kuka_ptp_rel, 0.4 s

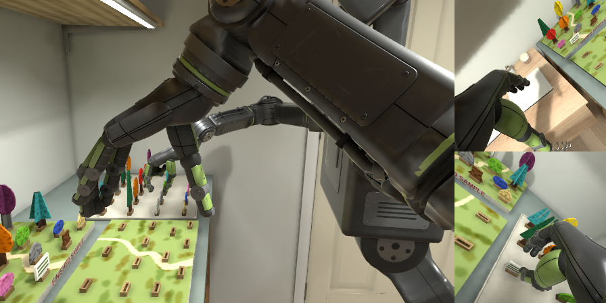R joints 84 57 -93 107 50 -52 54, 555 -222 934, 13 3 -99, 98 18 13, 26, tips 15 26 124, 23 67 126, 6 68 126, -10 40 66, -21 39 60. L joints 113 89 -75 126 -89 92 -143, 358 360 1141, 0 0 -100, -100 0 0, 96, tips 15 12 123, 21 -106 124, 4 -106 125, -13 -107 122, -28 -104 102. Torso joints 409. Base. Camera 239 682 1282, 12 -96 -24, -99 -13 2

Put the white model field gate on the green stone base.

R: PTP_REL {A1 -4.58, A2 -0.77, A3 -0.59, A4 -3.21, A5 -4.82, A6 3.71, A7 1.36}
R: GRIP(13.0)
R: SET_thumb({thumb_x -0.1, thumb_y 6.7, thumb_z 0.0})
R: SET_index({index_x 0.0, index_y -9.0, index_z 0.2})
R: SET_middle({middle_x -0.5, middle_y -8.2, middle_z 0.2})
